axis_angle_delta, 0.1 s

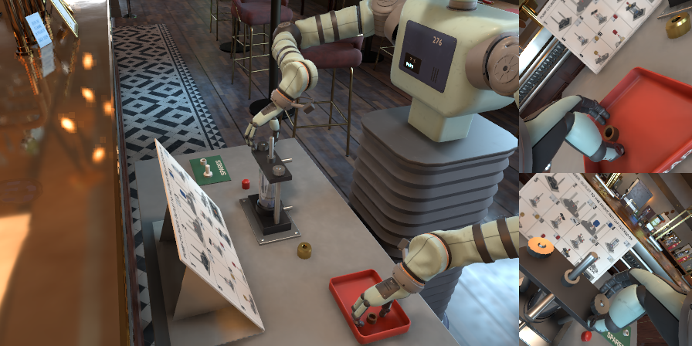R 479 -63 210, 0 0 -100, 100 -4 0, 40, tips 13 13 105, 20 66 105, 6 66 106. L 381 386 17, 0 -1 -100, -100 0 0, 43, tips 13 -12 104, 20 -69 105, 6 -66 105. Base. Camera 783 818 750, -26 -78 -56, -95 31 1

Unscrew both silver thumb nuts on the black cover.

right position: 0.0 0.0 0.0; gripper: 4.0; thumb: 0.0 0.0 0.0; middle: 0.0 0.0 0.0
left position: 0.0 0.0 0.0; gripper: 4.1; thumb: 0.0 0.0 0.0; index: 0.0 0.2 0.0; middle: 0.0 0.1 0.0
base: 0.0 0.0 0.0
